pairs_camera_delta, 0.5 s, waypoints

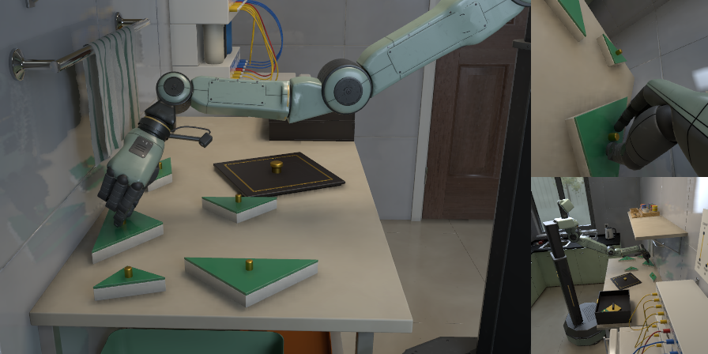R -279 73 1210, -40 83 39, -19 34 -92, 11, tips 20 34 148, 21 75 150, 8 52 90, -13 49 80. Base. Camera 1332, 0 -94 -34

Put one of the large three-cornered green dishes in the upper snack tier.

position x=+0 y=+0 z=+0 rotation rx=+0.1 ry=-0.2 rz=+0.2 grip=-11 thumb thumb_x=+0 thumb_y=+7 thumb_z=+0 index index_x=+1 index_y=-8 index_z=+0 middle middle_x=+0 middle_y=+0 middle_z=+0 ring ring_x=+0 ring_y=+0 ring_z=+0 | base forward=+0 left=+0 turn_left=+0.0
